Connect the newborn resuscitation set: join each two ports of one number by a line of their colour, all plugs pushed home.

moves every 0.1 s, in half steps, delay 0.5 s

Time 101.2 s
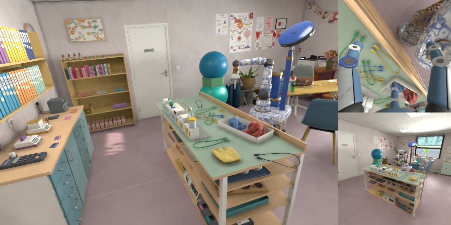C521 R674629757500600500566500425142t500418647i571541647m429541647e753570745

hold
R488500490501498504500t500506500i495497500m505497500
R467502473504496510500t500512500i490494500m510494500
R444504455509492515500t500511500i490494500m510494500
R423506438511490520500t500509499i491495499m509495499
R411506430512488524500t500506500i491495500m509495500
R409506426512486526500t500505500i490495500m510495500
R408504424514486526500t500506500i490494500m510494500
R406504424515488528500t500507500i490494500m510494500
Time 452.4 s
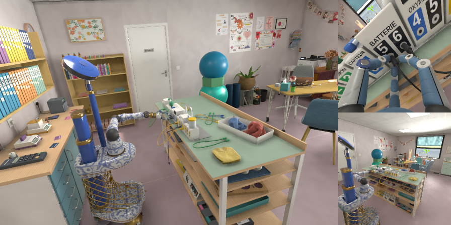C521 R485691704596526507479588457023t500480647i517509647m483510647e343672682

Rt500522489i476486483m523487483
Rt500522488i475486482m524486481
Rt500522487i474486480m525486480
Rt500523486i472484478m528485478
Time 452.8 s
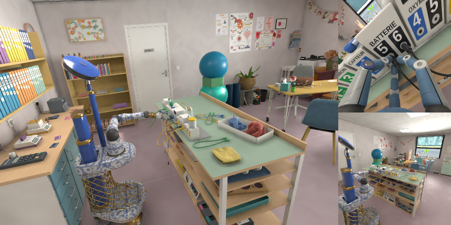C521 R485690704596526507479588458013t500485647i513507647m488507647e343672682

Rt500526484i469483475m530484475
Ri469483474m530484474
R500500498500500502500
R498498498496500515500t500525484i469483475
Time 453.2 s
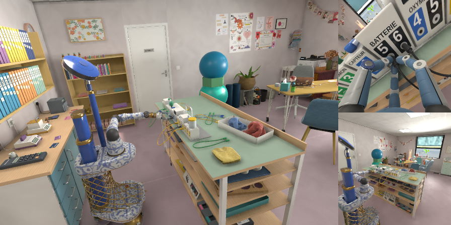C521 R485690704596526507479588458009t500487646i511506646m490505646e344672682

R498494498492502528500
R500492500489502532500
R504490501489502530500
R504492499493500519500t500522487i472484478m528485478
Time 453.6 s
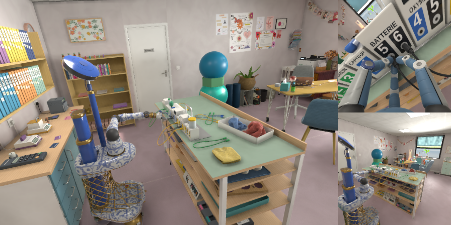C521 R485690704596526507480588458008t500488646i511506646m490505646e344672682

Rt500524484i469483474m531484474
R502500500500500502500
hold
Rt500524485
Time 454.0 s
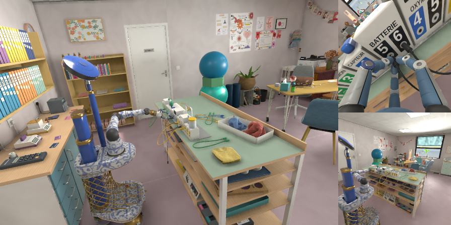C521 R484690705591541505466582454008t500488645i511506646m490506646e346665682

hold
hold
hold
hold
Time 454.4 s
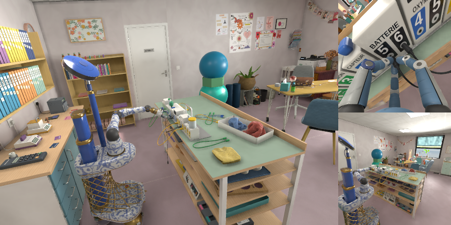C521 R484689705587549504459577452008t500489645i511507646m490506646e349661682

hold
hold
hold
hold
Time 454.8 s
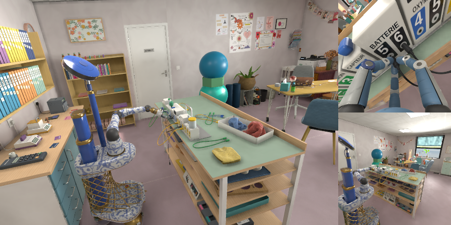C521 R484689705587549504459577452008t500489645i511507646m490506646e349661682

hold
R502500500504500501500
R506498501520500509500e510474496
R510498500537500514500
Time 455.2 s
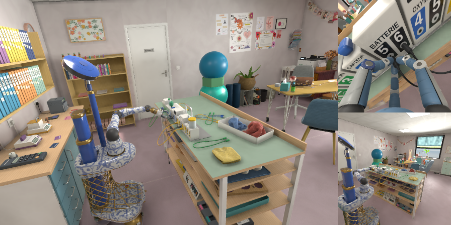C521 R484689705587549504459577452008t500489645i511507646m490506646e349661682

R514498500537500514500
R514500502526500510500i469483475m531484475
R513502504492500499500
R511504506458498489500
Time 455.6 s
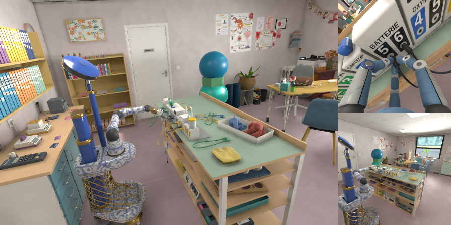C521 R484689705587549505459578453008t500489645i511507646m490506646e349660682

R511506508443498485500
R511506506443498485500
R511506506449498486500
R513504504464500490500
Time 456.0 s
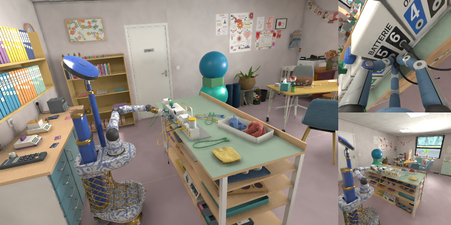C521 R485688705583554517452583472008t500490645i510508646m490507646e352650680

R514504500504500499500
R516504497542500507500t500521486i471480475m532484474
R518504497559502511500
R514504498560502510500
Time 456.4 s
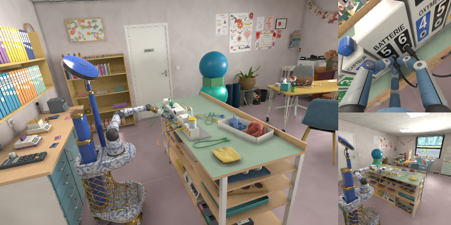C521 R486688706586550502458574447008t500490645i510509645m489507646e352664683

R514504498548500510500t500520488i471479475
R514504500530500507500
R513506504496500501500
R513506506466500493500t500521486i470479474m530480474
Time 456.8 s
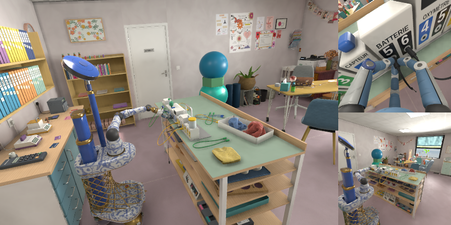C521 R486688706588548500460572443008t500491644i509510645m489507646e353664683

R513504506464500492500
R513504504475500496500
R513504504488500498500
hold
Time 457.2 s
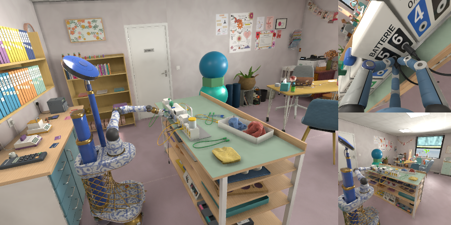C521 R487688706585550516455585471008t500491644i510510646m490509646e353649680

hold
R513504506475500496500
R513502508452498492500
R515502508456496493500
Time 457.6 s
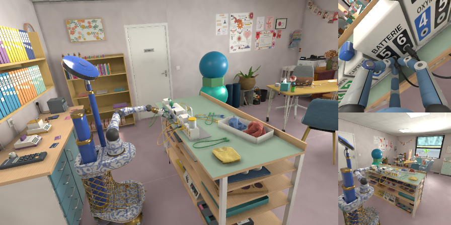C521 R487688706587550507458579455008t500492644i510511646m489507646e353658682

R515502506475496498500
R515500504509500507500
R516500501541502514500
R516500499555502513500
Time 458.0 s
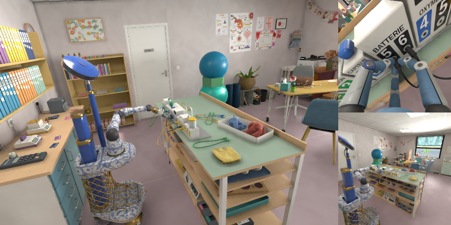C521 R487688706587549504459576450008t500492644i509511646m489507646e353662683

R514502498552502506500
R512502502518500499500
R513502506486500498500
R513502506484500499500
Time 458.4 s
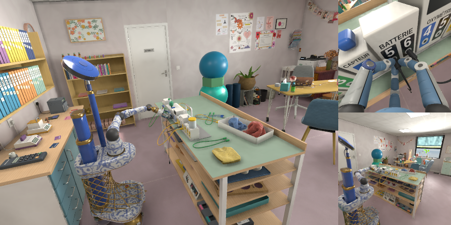C521 R487688706587549495460565435008t500493643i509513646m488508646e355665683

R513502504493500497500
R515502504498500498500
hold
hold
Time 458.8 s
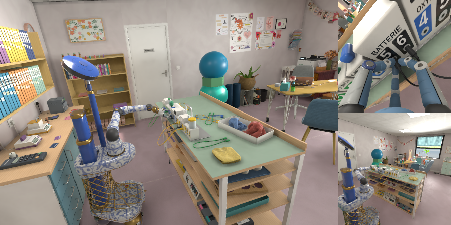C521 R487688706585552510456579456008t500493643i509512646m489508646e354653681

R513502504
hold
hold
hold
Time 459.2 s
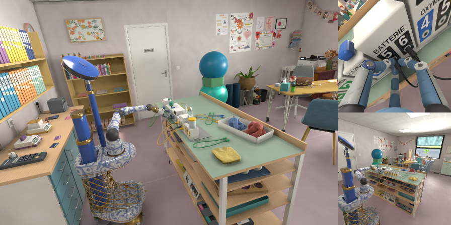C521 R487688706585552506457575450008t500493643i509513646m489508646e354656682

hold
hold
hold
R506502501t500517489i473480478m529482478
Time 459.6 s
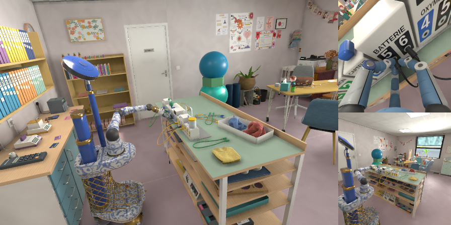C521 R487688706585553505457575450008t500493643i509513646m489508646e354656682

R500502500t500508496i487489492m514491492
R500502500t500500499i500501500m501500500
R500502500t500500499i501501500m500501500
R498500498t500500499i501501500m500501500
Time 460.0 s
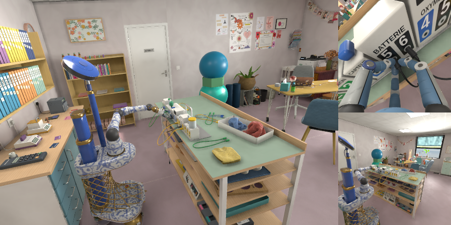C521 R487688706585553505457575450008t500493643i509513646m489508646e354656682

R494498499t500499499i501501499m499501499
R485492496t500498499i502502499m498502499
R473486496t500496501i502499500
R461476496t500489502i509500500m493504500
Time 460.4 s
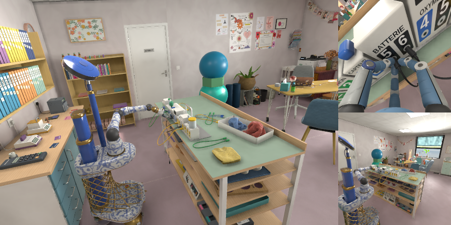C521 R487688706585552506457575450010t500491644i510513646m487508646e353656682

R450472492502502502500t500484503i513502501m489506501
R430470481513506506500t500486502i511502500e436486482
R415476474526510510500m494502500
R410496472541516514500t500496501i503500500
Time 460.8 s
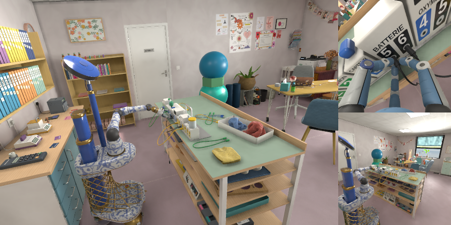C521 R485688706585552505457575450015t500490643i512515646m485509646e352656681

R417522477552522520500m499500500
R438554492557526523500
R459580507555526525500
R476594516553526528500
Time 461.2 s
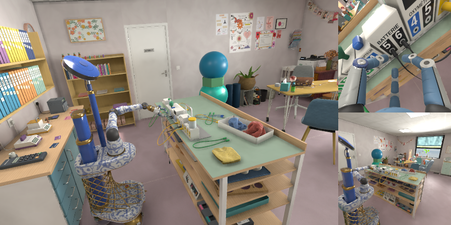C521 R474682704584553506455577454038t500474646i523515646m476515647e341653678

R483598519553528528500e511508508
R489598520552530530500e518512513
R491600522548530533500e527508516
R493598521548530533500e533510517
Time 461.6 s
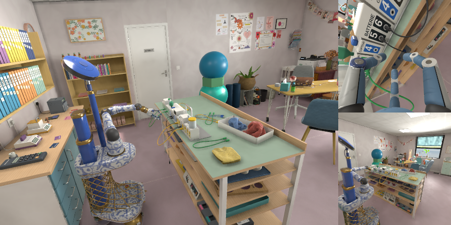C521 R456687700579559514441580491044t500470647i526515646m474515646e326649672

R493598521548530533500e535518518
R493598521546530533500e540522520
R495598519544532535500e544528521
R497598517543534538500e548528520
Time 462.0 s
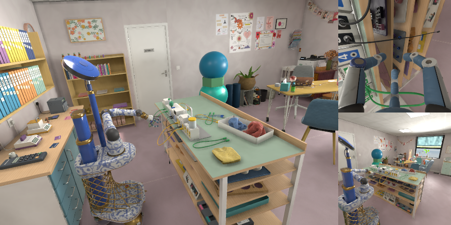C521 R451705704572566522431566530044t500470647i526515646m474515647e327651673

R497600517541534538500e554530519
R496600513539534538500e556530517
R498598511537534540500e563534516
R499600506535534543500e569530513
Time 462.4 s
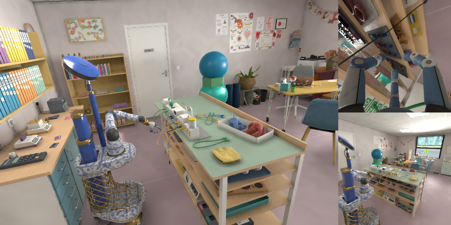C521 R449730709561572532433526569044t500470647i526515646m474515647e335655677

R499600504533534543500e577530510
R500600502530536544500e586536506
R502600500528536546500e587534500
R500602498526536546500e594540495
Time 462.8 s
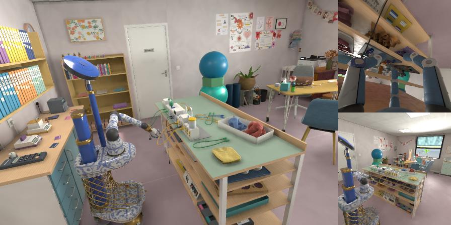C521 R448752713551576540453485587044t500470647i526515646m474515647e345662681

R502598498524534545500
R502576498520528535500e577544485
R500556498514520526500e550534486
R498528498509510515500e527518491
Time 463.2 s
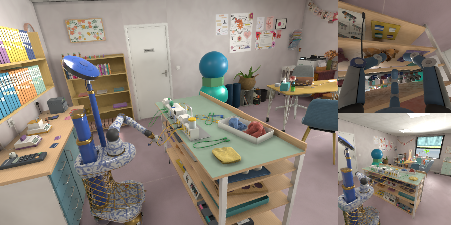C521 R447774715539579548489453587044t500470647i526515646m474515647e362670684

hold
hold
hold
R502502500
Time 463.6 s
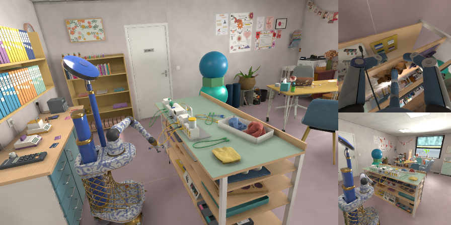C521 R447794715528580554528440575044t500470647i526515646m474515647e380679681

R502510500e500512500
R500526500e498526500
R498538500e500538500
R500544500e502544500
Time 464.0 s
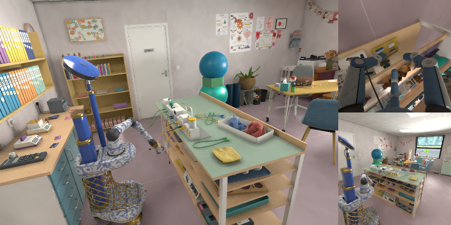C521 R447798715525579556535439571044t500470647i526515646m474515647e384681680

R500542500e500544500
R500534500e496534503
R500516500
hold
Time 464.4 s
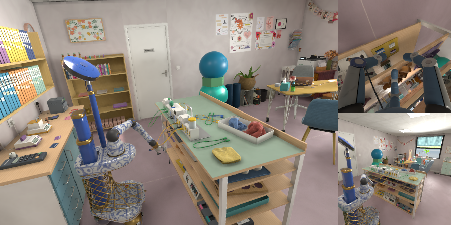C521 R447801715525579556535439571044t500470647i526515646m474515647e384684680

hold
hold
hold
hold
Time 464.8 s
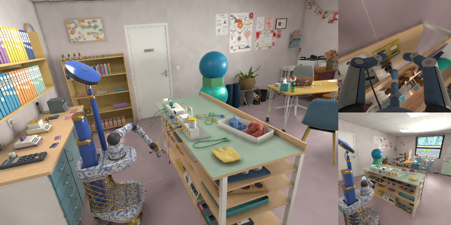C521 R447810715525579556535439571044t500470647i526515646m474515647e384693680

B501494500
B503480500
B506465500
B508454500
B509448500
